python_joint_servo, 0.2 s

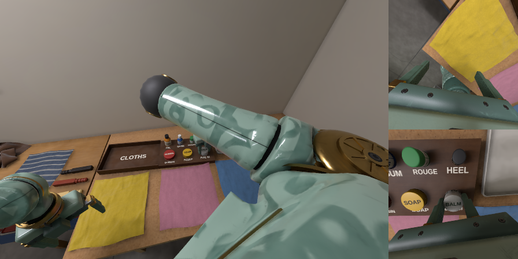R joints 103 -14 135 104 80 55 101, 399 -390 47, 0 0 -100, -40 -91 0, 41. L joints 83 36 -93 111 108 -102 107, 416 132 135, 0 0 -100, -1 -100 0, 110. Torso joints 360. Base. Head -43 43. Camera 119 -56 602, 54 -50 -68, -68 -73 0
right.servo_j([1.792, -0.253, 2.353, 1.815, 1.391, 0.954, 1.761])
right.gripper.move(0.041)
left.servo_j([1.449, 0.630, -1.616, 1.942, 1.884, -1.775, 1.870])
left.gripper.move(0.110)
torso.move(0.360)
base.move(0.000, 0.000, 0.000)
head.move(-0.750, 0.749)

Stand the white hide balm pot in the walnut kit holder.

right.servo_j([1.790, -0.251, 2.352, 1.814, 1.391, 0.954, 1.760])
right.gripper.move(0.058)
head.move(-0.749, 0.750)
